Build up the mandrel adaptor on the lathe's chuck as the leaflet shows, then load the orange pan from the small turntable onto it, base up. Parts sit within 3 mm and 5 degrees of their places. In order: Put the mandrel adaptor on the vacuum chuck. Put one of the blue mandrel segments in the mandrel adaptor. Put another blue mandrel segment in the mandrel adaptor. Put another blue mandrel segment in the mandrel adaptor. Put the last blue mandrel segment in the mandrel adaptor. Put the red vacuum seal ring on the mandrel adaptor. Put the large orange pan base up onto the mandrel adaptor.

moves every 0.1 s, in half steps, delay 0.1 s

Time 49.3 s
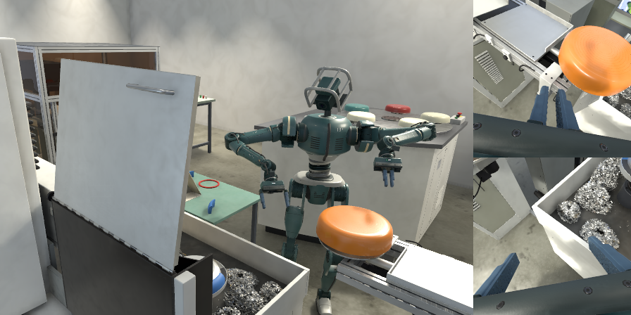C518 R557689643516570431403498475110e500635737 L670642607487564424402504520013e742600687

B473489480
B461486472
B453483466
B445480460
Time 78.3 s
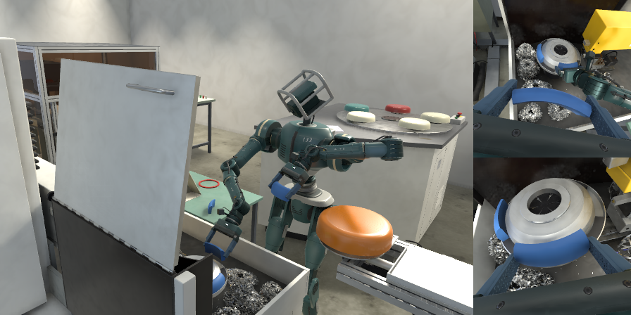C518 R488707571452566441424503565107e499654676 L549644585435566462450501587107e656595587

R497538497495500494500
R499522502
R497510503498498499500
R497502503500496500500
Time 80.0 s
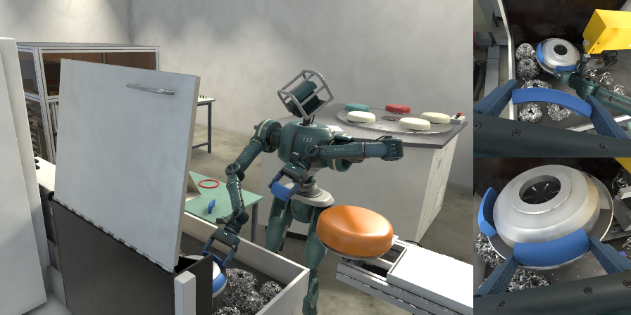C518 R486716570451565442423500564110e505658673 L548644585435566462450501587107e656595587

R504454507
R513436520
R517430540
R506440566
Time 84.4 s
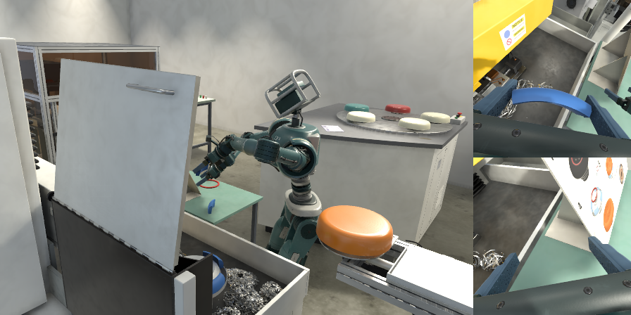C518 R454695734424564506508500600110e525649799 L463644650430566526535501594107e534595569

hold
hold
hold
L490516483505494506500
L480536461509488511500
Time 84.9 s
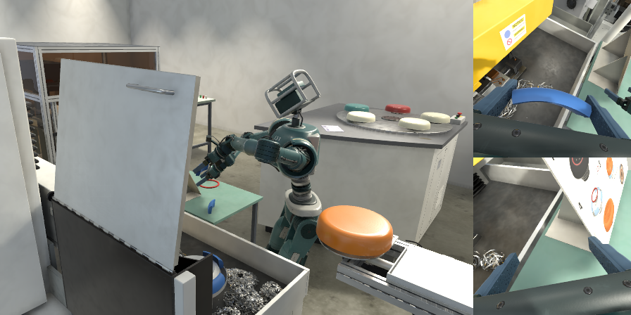C518 R454695734424564506508499600110e525649799 L463644650430566526535501594107e534595569

L475554436514482517500
L471562419515476519500
L474566409514470517500
L478564402511466514500
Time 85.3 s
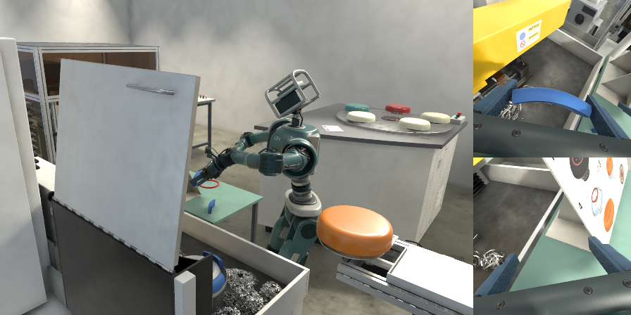C518 R454695734424564506508499600110e525649799 L458653639420556522523495597107e538607562

L484558396509464511500
L491554393506464508500
L496550391505464504500
L499548387504462499500
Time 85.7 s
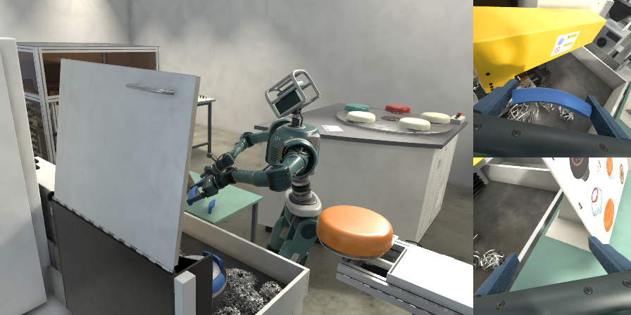C518 R454695734424564506508500600110e525649799 L455666617413548505499489599107e546618557

L504546385501460496500e525510493
L508546386500460494500e521510492
L510542386501462490500e521510493
L514544385501462488500e518508495
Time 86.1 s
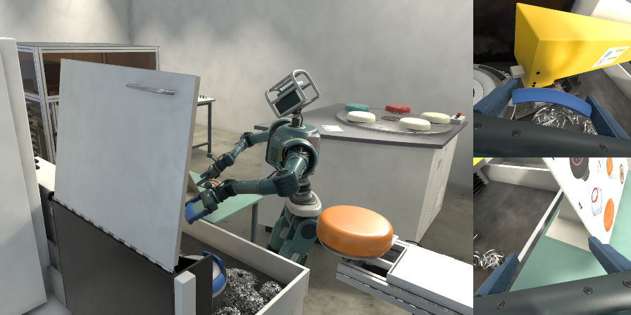C518 R454695734424564506508500600110e525649799 L455676593415550481471487595107e552621555

L513542383502462486500e511504497
L514544387503464484500
L511542389506466481500
L511544391506466479500
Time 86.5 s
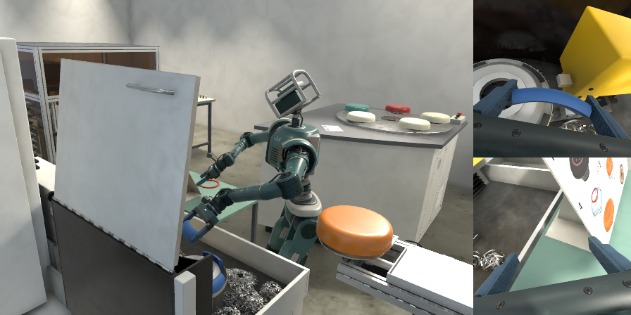C518 R454695734424564506508499600110e525649799 L457686569429559461446490583107e555623554

L509546396506470479500
L508544407506474479500
L507534427506480481500
L505524447504486487500
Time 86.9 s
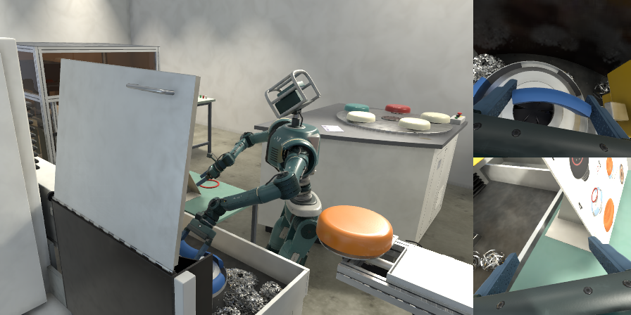C518 R454695734424564506508499600110e525649799 L459695547449570450428496569107e552623555

L501512473502492492500
hold
L500498500500500500500
hold
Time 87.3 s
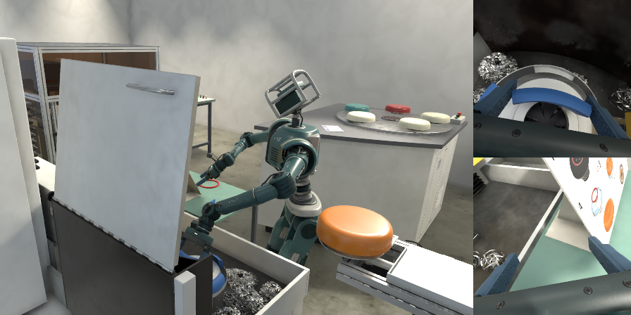C518 R454695734424564506508499600110e525649799 L459699540458575449423500564107e549623556

L497500497
L484504483498502499500
L466512467499502498500
L452522451499502496500
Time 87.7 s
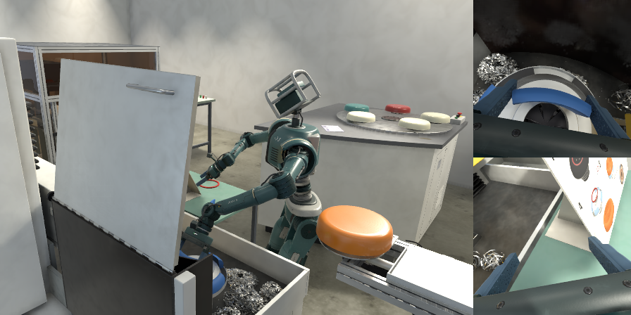C518 R454695734424564506508499600110e525649799 L458699538457574448423500564107e548623556

L444530442497502495500
L452540449495500494500
L466548461493500494500
L483548479493500494500
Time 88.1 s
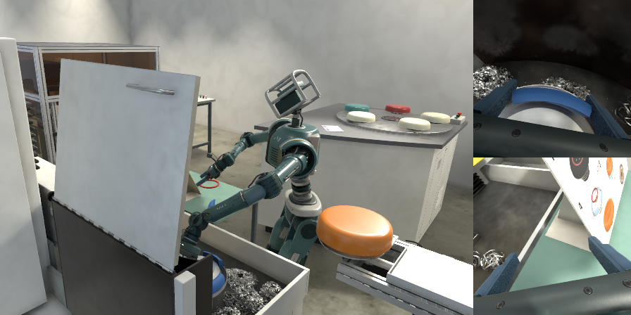C518 R454695734424564506508499600110e525649799 L448705527460575448424504565107e535627562

L495540490495500494500
L498524499
L498510501500502500500
L497504503500504500500
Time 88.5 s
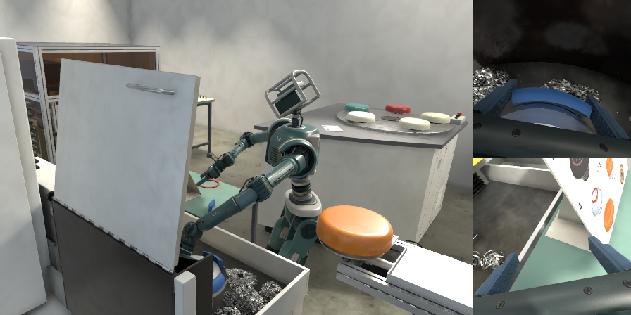C518 R454695734424564506508499600110e525649799 L445714524462575445424509564107e528632567

L497502503500504500500
L498504501505502506500
L501506498507500510500
L505510497508500509500
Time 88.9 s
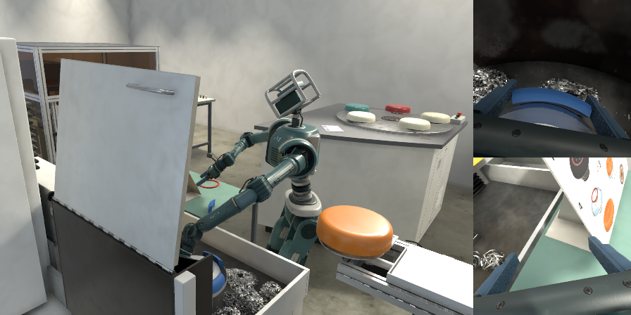C518 R454695734424564506508499600110e525649799 L444714525461575446426509566107e529633567

L505510497505498506500
L502506499
hold
hold
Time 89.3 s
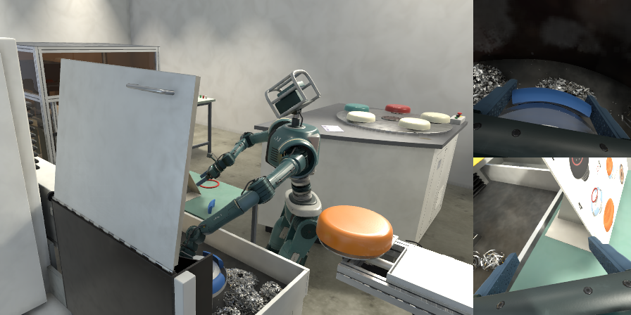C518 R454695734424564506508500600110e525649799 L445716525457575450425501566107e530634566

R509502526500508500500
R519504557500518500500 L500500500500500500510
R527510587500526500500
R533518601500530500500 L500496500
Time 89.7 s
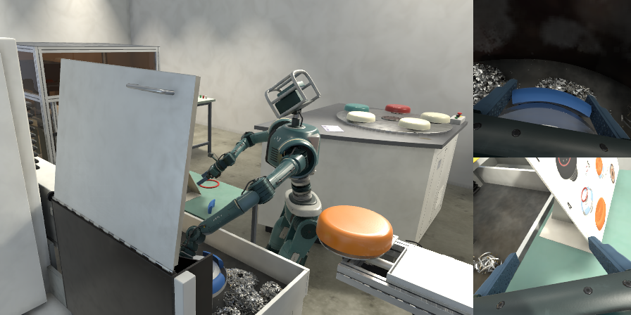C518 R456696739424564511514500599110e528649802 L445716525457575450425500566108e530634566

R537526611500534500500 L501474504
R539530611500534500500 L507448510500502500500
R537534609500534500500 L521432529499506502500
R539536609500534500500 L533428551497510503500
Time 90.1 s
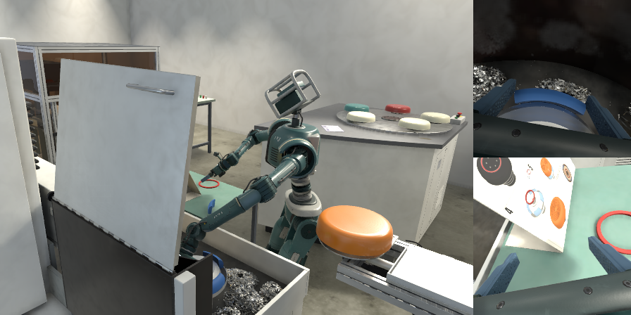C518 R463701761429564528536500593110e539646810 L446711526456575450425501566110e533630564

R536536606500534500500 L540448578496520505500
R534532599500530500500 L542470598495530509500
R527524579500524500500 L542486606494536513500
R521516556502518501500 L539488609492536512500
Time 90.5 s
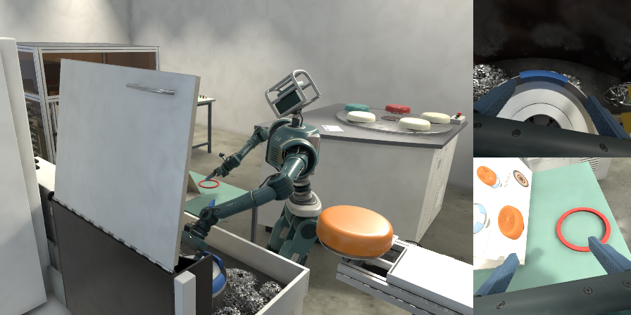C518 R471708783437565544557500582110e548643815 L454700541447571455435499576110e549625556

R511510528502510501500 L537492611492534514500
R503504511 L534494614492532514500
L532496613492528514500
L527496614492526514500
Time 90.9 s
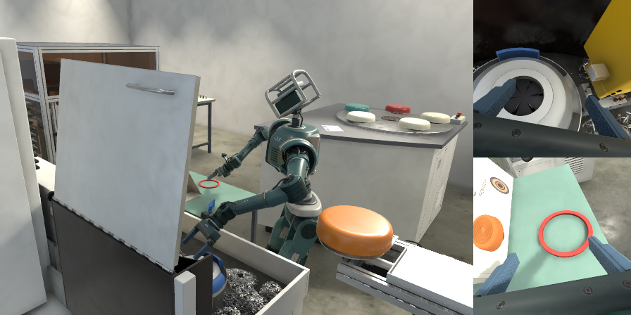C518 R473711791441564549564500577110e550642816 L461698561431564465453499588110e559626553

L527500616491526516500
L524500617489526516500e464510508
L520502616490522514500e446514514
L517502615490520514500e434522520
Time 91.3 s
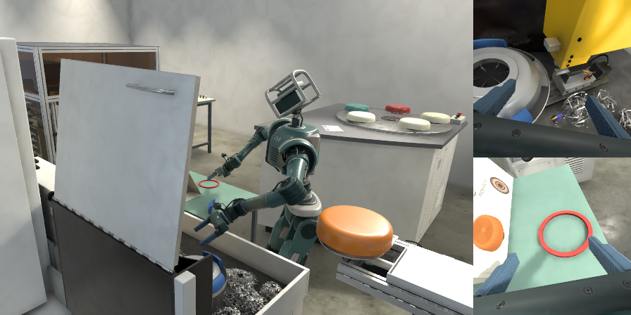C518 R473710791441564549564500577110e550642816 L468697588418552476473501596110e556628554

L516506617490518512500e426530526
L515506619491518510500e418538539
L512508618491516508500e412544552
L510510617492514506500e414548560
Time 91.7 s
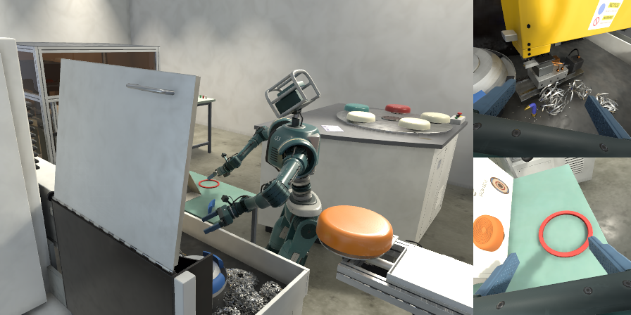C518 R473710791441564549564500577110e550642816 L471697609412544484484505599110e541634560

R500500500 L508510617494512505500e417550570
L508514617493512502500e420550581
L505516618494512500500
L502514615494510498500
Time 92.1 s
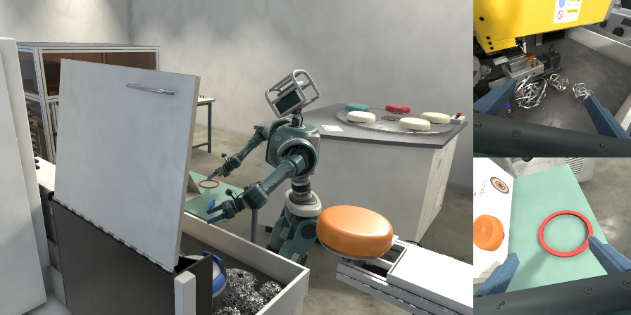C518 R473711791441564549564500577110e550642816 L474700637408539491495511599110e523644575

L503518613497508495500
L502518615498508491500
L500520616499508487500e461530597
L500520616500506485500e468526597
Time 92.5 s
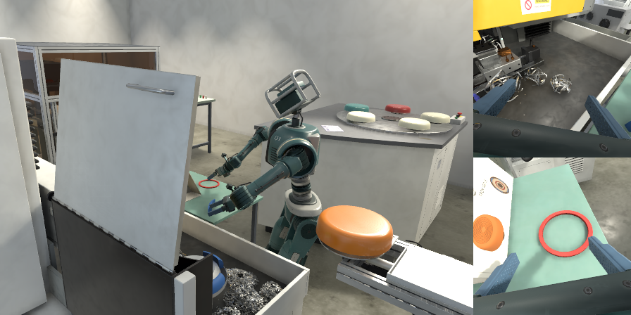C518 R473711791441564549564500577110e550642816 L475703661409542496502514599110e512654594

L498522616503506482500e477522593
L498524614504506478500
L498524616507506477500
L498526616508506473500
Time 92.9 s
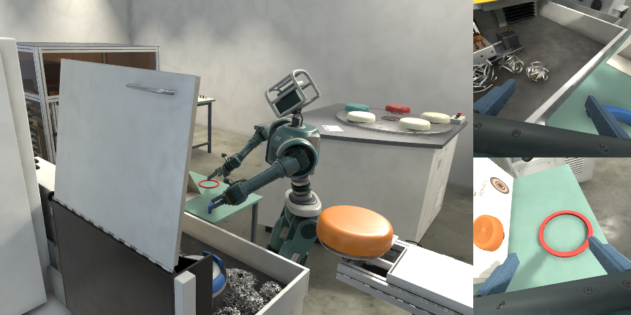C518 R473710791441564549564500577110e550642816 L474708686415552500507512599110e507659615

L497526610510506472500
L498522601511506470500
L499518583510506474500
L499514560507504481500
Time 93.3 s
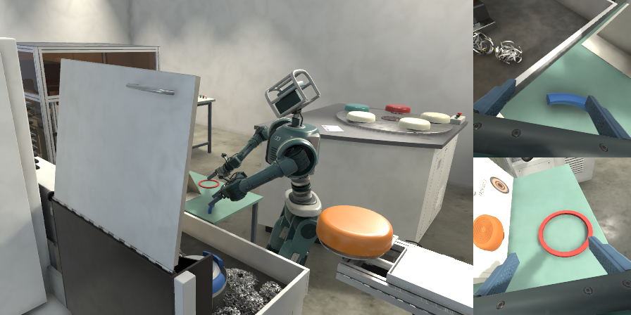C518 R473711791441564549564500577110e550642816 L474713709427568506513505599110e507662632

L499508531505502491500
hold
hold
hold
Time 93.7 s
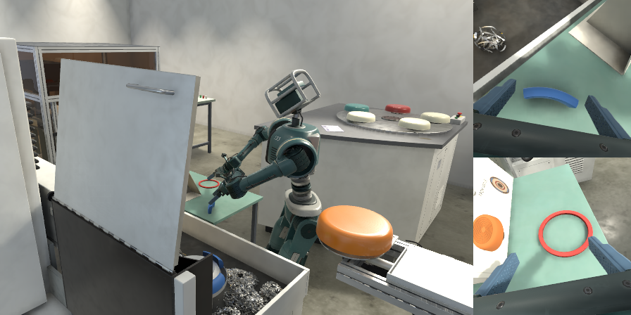C518 R473711791441564549564500577110e550642816 L474715717434574510515500599110e508663638

hold
L487516502
L477532506
L480542505
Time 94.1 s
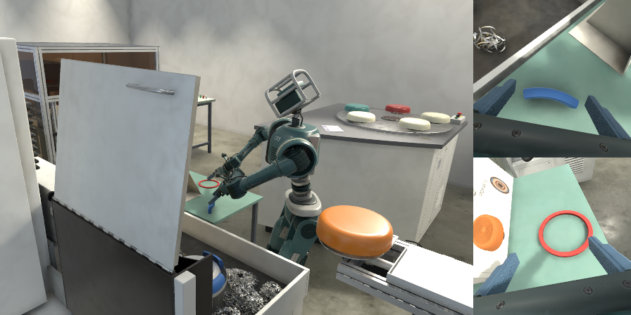C518 R473711791441564549564500577110e550642816 L473716718433574510515500599110e508663638

L491540504
L496540501
L496534501
L498522499
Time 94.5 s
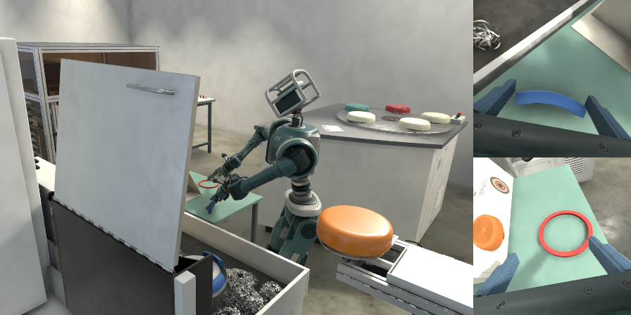C518 R473711791441564549564500577110e550642816 L470724718433574510515500599110e510666640

hold
hold
L500498500500500500460
L498500499500500500460
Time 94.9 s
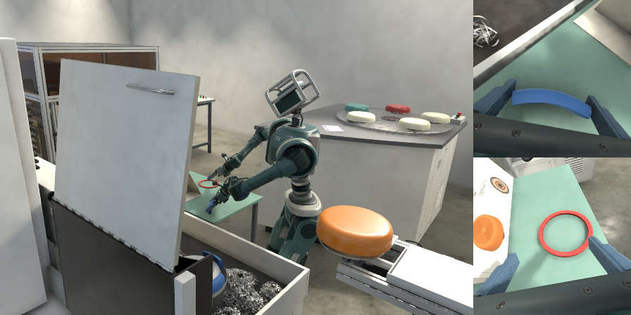C518 R473711791441564549564500577110e550642816 L470727718433574510515500599110e511667640

L498500499500500500460
L500500500500500500490
L500500500500500500490
L500500500500500500490
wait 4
L500474500
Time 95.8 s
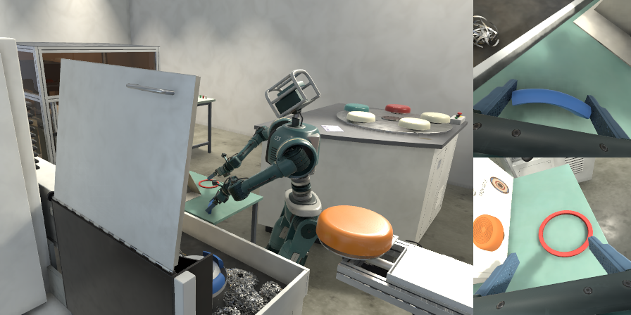C518 R473711791441564549564500577110e550642816 L470727718433574510515500599107e511667640

L500446500
L498418499
L498408493
L494420463501502502500
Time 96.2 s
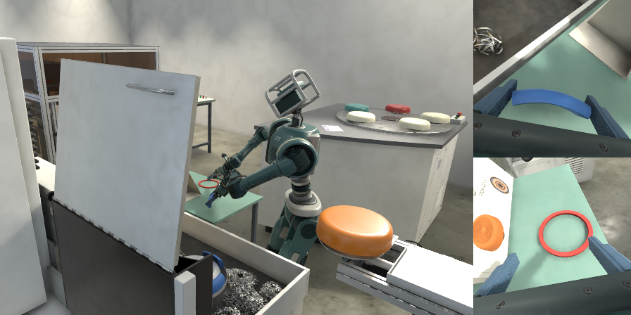C518 R473711791441564549564500577110e550642816 L469717718433574510515500599107e508663639

L490448428503504505500
L487470402504506509500
L487482394504508509500
L490488391504508509500
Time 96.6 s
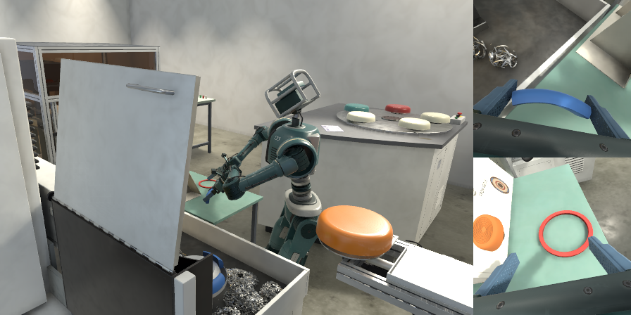C518 R473711791441564549564500577110e550642816 L468704703431571514519499598107e504657623

L489486388503508511500
L492484391504508514500
L491482393504508514500
L494480392507510512500
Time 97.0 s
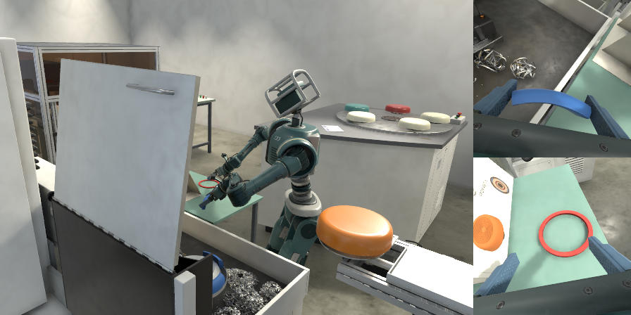C518 R473711791441564549564500577110e550642816 L465701680426564521525497597107e510653597

L496480393505510512500e567458390
L496478391504510514500e578456398
L496478393504510514500e587458409
L499480389505510512500
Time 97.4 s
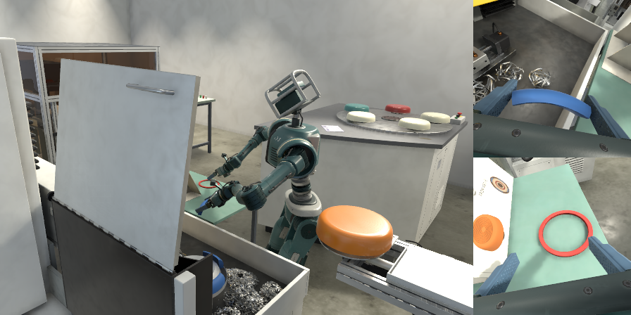C518 R473711791441564549564500577110e550642816 L464697657422556529532496595107e524645574

L499480389505510512500
L498480391503512511500
L498482391501512511500
L498484391502510509500
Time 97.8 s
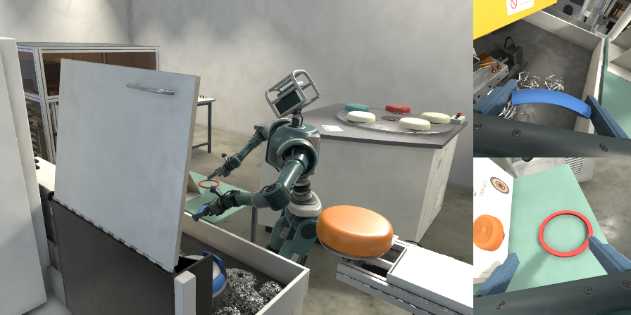C518 R473711791441564549564500577110e550642816 L464693634421549537540496591107e545636559

L498488393500510506500
L497490403499510504500
L498492412498510501500
L498496414496508499500
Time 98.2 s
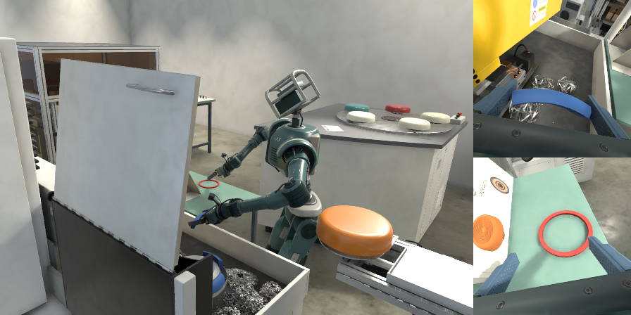C518 R473711791441564549564500577110e550642816 L463690613422546543547498588107e561630553

L496500405495510496500
L493502396493510494500
L492506390490510491500
L492512390489510486500
